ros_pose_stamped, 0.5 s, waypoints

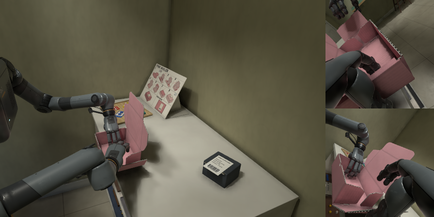R 474 -226 119, 29 51 -81, 43 69 58, 70, tips 16 3 124, 27 89 125, 6 90 124, -16 90 121. L 505 63 19, 1 0 -100, -1 100 0, 60, tips 16 -9 124, 27 -83 124, 6 -89 124, -16 -85 121. Base. Camera 327 -946 681, 39 82 -42, 91 -41 3
right_pose: {position: {x: 0.4738, y: -0.2259, z: 0.1190}, orientation: {x: 0.258, y: 0.916, z: 0.297, w: 0.072}}
right_gripper: {position: 0.0704}
right_thumb: {thumb_x: 0.0160, thumb_y: 0.0028, thumb_z: 0.1235}
right_index: {index_x: 0.0275, index_y: 0.0894, index_z: 0.1246}
right_middle: {middle_x: 0.0056, middle_y: 0.0900, middle_z: 0.1243}
right_ring: {ring_x: -0.0165, ring_y: 0.0905, ring_z: 0.1214}
left_pose: {position: {x: 0.5053, y: 0.0631, z: 0.0186}, orientation: {x: -0.005, y: 1.000, z: -0.002, w: 0.006}}
left_gripper: {position: 0.0604}
left_thumb: {thumb_x: 0.0163, thumb_y: -0.0088, thumb_z: 0.1236}
left_index: {index_x: 0.0268, index_y: -0.0825, index_z: 0.1245}
left_middle: {middle_x: 0.0056, middle_y: -0.0888, middle_z: 0.1245}
left_ring: {ring_x: -0.0160, ring_y: -0.0847, ring_z: 0.1209}
base: {forward: 0.0000, left: 0.0000, turn_left: 0.000}

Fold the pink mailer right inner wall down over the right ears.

right_pose: {position: {x: 0.4747, y: -0.1593, z: 0.1571}, orientation: {x: 0.259, y: 0.917, z: 0.295, w: 0.069}}
right_gripper: {position: 0.0687}
right_thumb: {thumb_x: 0.0165, thumb_y: 0.0043, thumb_z: 0.1236}
right_index: {index_x: 0.0275, index_y: 0.0897, index_z: 0.1246}
right_middle: {middle_x: 0.0056, middle_y: 0.0899, middle_z: 0.1243}
right_ring: {ring_x: -0.0163, ring_y: 0.0904, ring_z: 0.1213}
left_pose: {position: {x: 0.5042, y: 0.0659, z: 0.0054}, orientation: {x: -0.005, y: 1.000, z: 0.016, w: -0.001}}
left_gripper: {position: 0.0619}
left_thumb: {thumb_x: 0.0165, thumb_y: -0.0089, thumb_z: 0.1236}
left_index: {index_x: 0.0268, index_y: -0.0830, index_z: 0.1252}
left_middle: {middle_x: 0.0056, middle_y: -0.0912, middle_z: 0.1265}
left_ring: {ring_x: -0.0160, ring_y: -0.0845, ring_z: 0.1209}
